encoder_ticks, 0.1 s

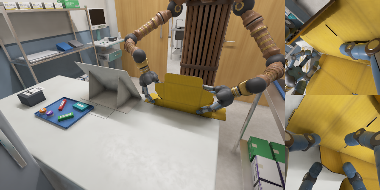R joints 51 62 -92 93 78 -72 -44, 702 -154 49, 4 41 -91, 9 91 41, 66, tips 0 -43 179, 43 0 179, 0 43 179, -43 0 179. L joints 64 44 -88 92 94 -69 -71, 650 116 44, 3 -82 -58, -2 58 -82, 109, tips 0 31 179, 85 2 182, 0 -97 179, -82 4 179. Torso joints 373. Base. Camera 1441 142 549, -76 -40 -52, -45 89 -4
2630,2751,1006,3111,2938,1224,1545,66,0,-43,179,43,0,179,0,43,179,-43,0,179,2777,2546,1046,3096,3119,1263,1243,109,0,31,179,85,2,182,0,-97,179,-82,4,179,373,0,0,2048

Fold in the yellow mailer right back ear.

2659,2721,993,3180,2895,1225,1698,66,0,-43,179,43,0,179,0,43,179,-43,0,179,2774,2533,1054,3073,3142,1258,1209,116,0,38,180,80,2,182,0,-97,179,-74,4,179,372,0,0,2048
